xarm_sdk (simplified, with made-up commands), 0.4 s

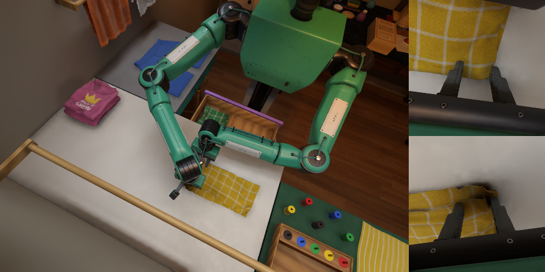R 648 -124 795, -11 4 -99, 1 -100 -4, 40. L 543 -124 796, 20 3 -98, -1 -100 -3, 40. Base. Camera 896 -35 1664, -48 -14 -87, -42 90 9
right.set_servo_cartesian([647.8, -124.3, 795.1, -177.4, 6.0, 1.1])
right.set_gripper_position(313)
left.set_servo_cartesian([543.3, -124.3, 795.7, -178.2, -11.2, -0.7])
left.set_gripper_position(307)
base.move(0.0, 0.0, 0.0)

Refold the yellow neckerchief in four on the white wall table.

right.set_servo_cartesian([647.5, -121.7, 791.0, -177.5, 6.1, 0.6])
right.set_gripper_position(236)
left.set_servo_cartesian([544.3, -121.5, 791.7, -177.8, -11.4, -0.8])
left.set_gripper_position(230)
base.move(0.1, 0.0, 0.0)
